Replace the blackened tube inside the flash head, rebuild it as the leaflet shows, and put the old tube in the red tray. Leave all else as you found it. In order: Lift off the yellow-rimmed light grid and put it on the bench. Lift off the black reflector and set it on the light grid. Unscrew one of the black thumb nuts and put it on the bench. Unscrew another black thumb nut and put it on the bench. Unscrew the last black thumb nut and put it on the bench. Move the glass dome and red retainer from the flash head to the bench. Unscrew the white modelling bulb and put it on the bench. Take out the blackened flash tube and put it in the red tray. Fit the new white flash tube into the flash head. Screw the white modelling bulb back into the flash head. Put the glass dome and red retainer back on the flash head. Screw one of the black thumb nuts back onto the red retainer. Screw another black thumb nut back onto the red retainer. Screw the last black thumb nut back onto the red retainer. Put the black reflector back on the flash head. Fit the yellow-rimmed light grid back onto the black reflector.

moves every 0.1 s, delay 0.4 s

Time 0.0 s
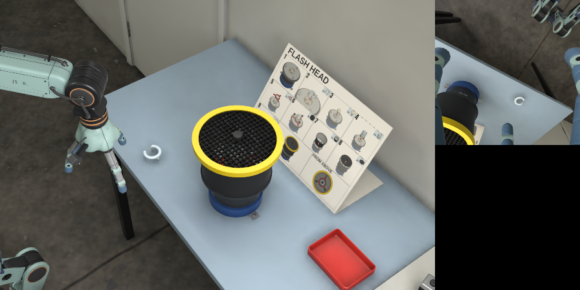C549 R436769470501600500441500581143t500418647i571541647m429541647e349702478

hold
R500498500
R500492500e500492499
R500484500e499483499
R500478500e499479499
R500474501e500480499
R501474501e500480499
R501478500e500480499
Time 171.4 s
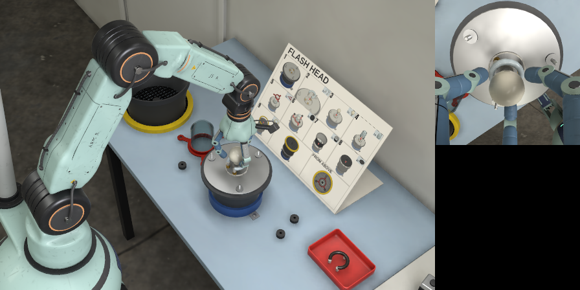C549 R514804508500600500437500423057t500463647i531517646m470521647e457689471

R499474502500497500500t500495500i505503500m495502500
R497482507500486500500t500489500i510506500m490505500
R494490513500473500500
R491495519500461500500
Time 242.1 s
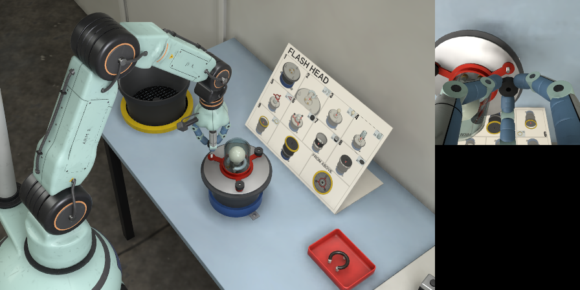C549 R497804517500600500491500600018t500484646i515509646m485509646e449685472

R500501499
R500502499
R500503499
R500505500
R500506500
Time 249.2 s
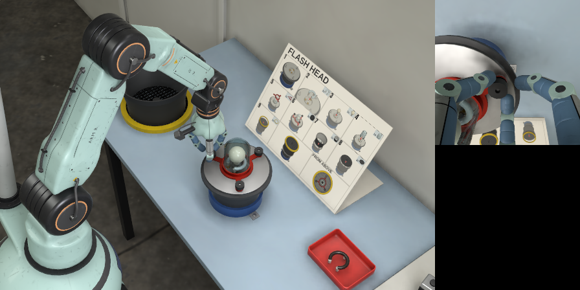C549 R493813518500600500491500600024t500479647i515511645m482510646e451688476

R513501501t500497501m505485497
R513500514m506490497
R510500520m501498499
R504500519i492505499m499501500
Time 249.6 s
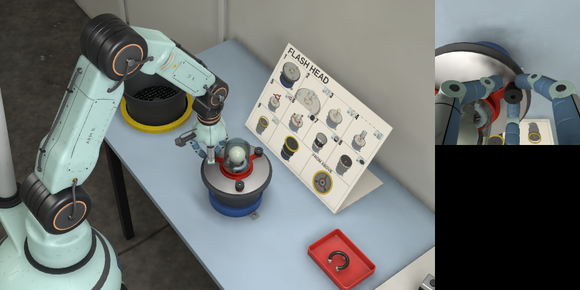C549 R497813512500600500491500600025t500484645i516510645m479516648e452687474

R500501513i486506498m499503501
R498501506i489501498
Ri497500499
Rt500504499i501499500
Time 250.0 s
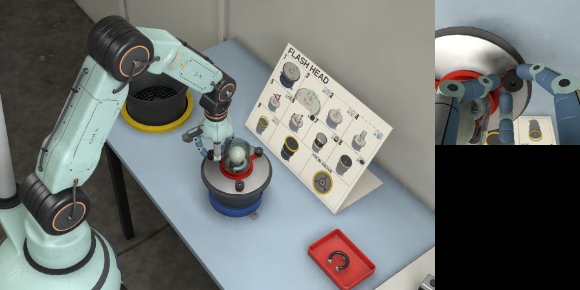C549 R500813518499600500491500600027t500480646i524509647m483508645e454690477

Rt500505498
R494500501t500506498
R483500502t500507498
R476501500
R481501495t500512496
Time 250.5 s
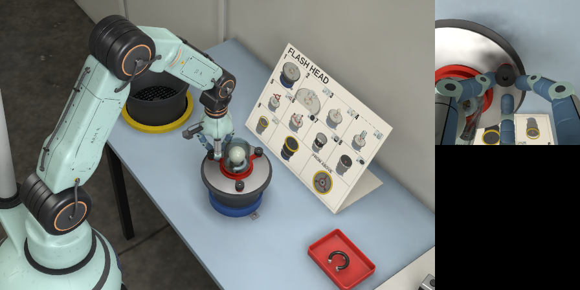C549 R500813519500600500491500600025t500478647i515510645m483510646e454690478

R494500489t500512495
R506500480t500508497
R512501479t500502499m501495499
R513501489t500496502m501487499
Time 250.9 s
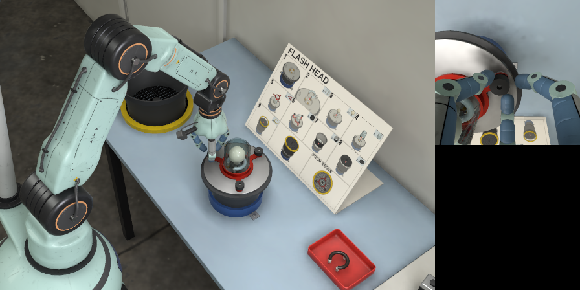C549 R494813519500600500491500600025t500478647i516510645m483510646e451688476

R513501501t500495502m504485497
R513500514t500495502m506489497
R510501519m502497499
R504501518i491505499m500501500
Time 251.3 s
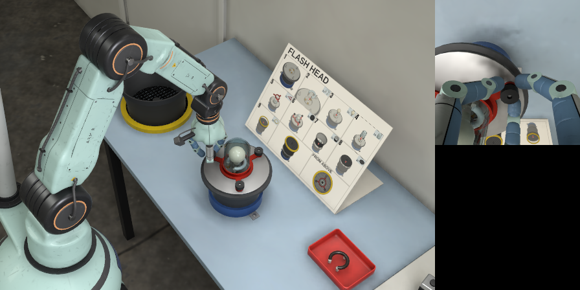C549 R497813513500600500491500600025t500487644i516510645m479519648e452687474

R495501513i486506498m499503501
R483500506i488501498
R476500500t500504498i497500499
R481501495t500510497i501499500
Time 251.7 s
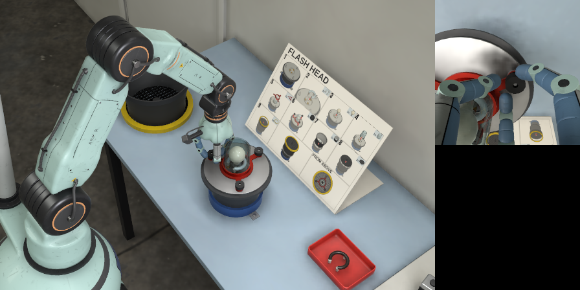C549 R500813517499600500491500600027t500481646i526507647m484507645e455690477

R494500489t500510497
R506500480
R512501479t500499500
R513501488i501500500m500489498
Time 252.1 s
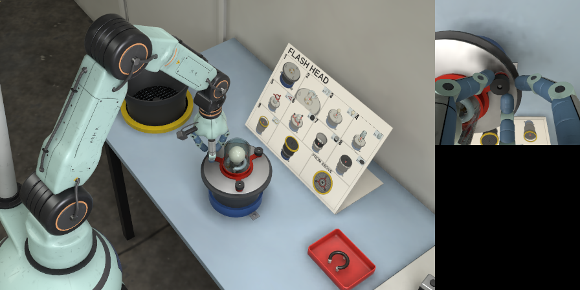C549 R494813519500600500491500600025t500476647i514511645m483510646e451688476

R513501501m504485497
R513500514m505489496
R511500519m504491497
R504500518i491505499m501499500
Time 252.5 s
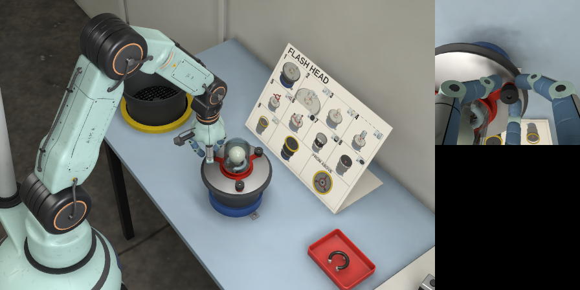C549 R497813513500600500491500600028t500483645i516510645m479520648e452687474

R495501513i486505498m499503501
R482501506t500501500i488501497
R476501500i497499499
R481501494t500510497i501499500
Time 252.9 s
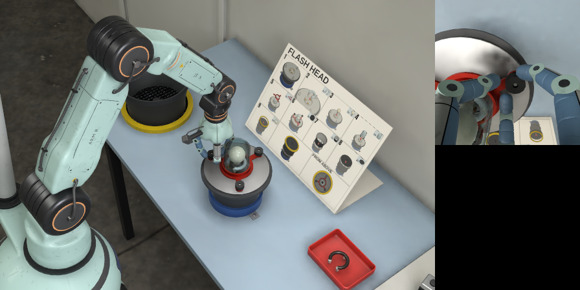C549 R500813518499600500491500600027t500481646i526508647m484506644e455690477

R493500489t500511497i503499501
R505500480t500507498m501500500
R511501479t500501500
R513501488t500498501m503491499
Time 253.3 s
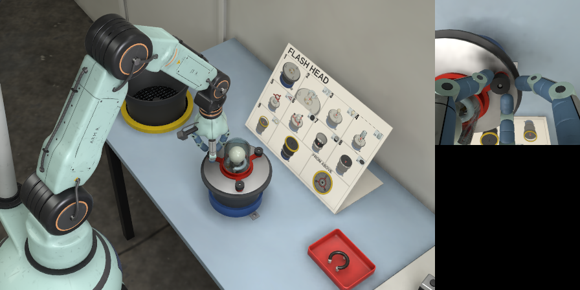C549 R494813519500600500491500600025t500476647i514511645m483509646e451688476

R514501501t500497501m504485498
R514500513m506488497
R511500519m503489497
R504501518i492502499m499497500
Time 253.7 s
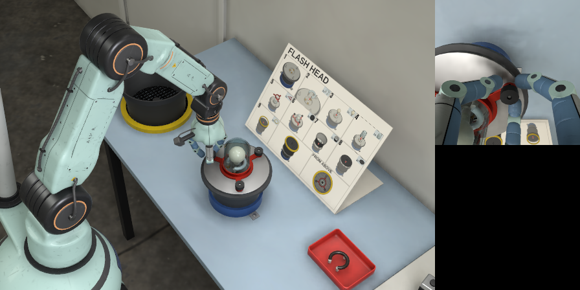C549 R496813513500600501491499600028t500484645i516510646m481525648e452687474

R495501514i487507499m498501501
R484500509i485509498m498504501
R477501502i489504497
R481501495t500509497i497503499
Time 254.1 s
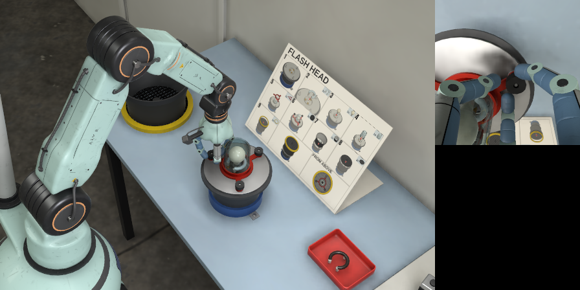C549 R500813517499600499491501600027t500482646i529500646m485506645e455690477

R493500489t500511496i501501500
R505500480t500507497i503500501
R512500479t500501500i503499501m502496499
R514500488t500498501m503492499
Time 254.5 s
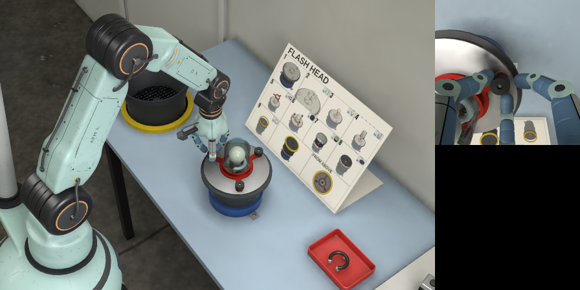C549 R494814519500600500491500600025t500476648i514510645m483509646e451688477

R510501500t500497501m504485498
R502501510m506488497
R497500513500494500500m504489497
R498500508500480500500i496502499m502492497
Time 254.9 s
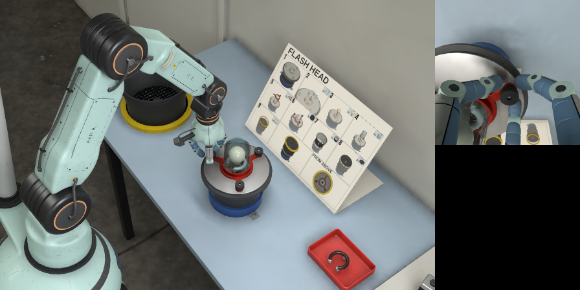C549 R496813513500600500491500600028t500484645i516510646m481524648e452687474

R499500502500474500500i496502499m503496498
R499500500500484500500m502498498
Rm502499499
Rm503502500
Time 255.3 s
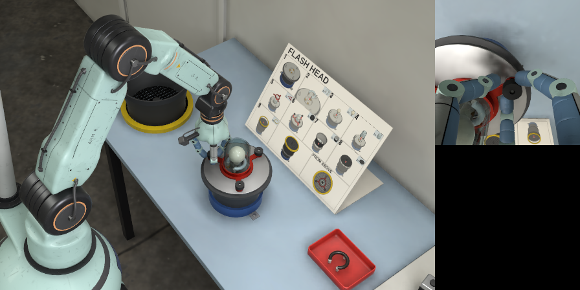C549 R497813516500600500483500599023t500481646i518509646m482506646e453689476

Rt500503501i502500501m501506502
Rm501507502
R500500500t500503501
Rt500501499i498498499m505501499
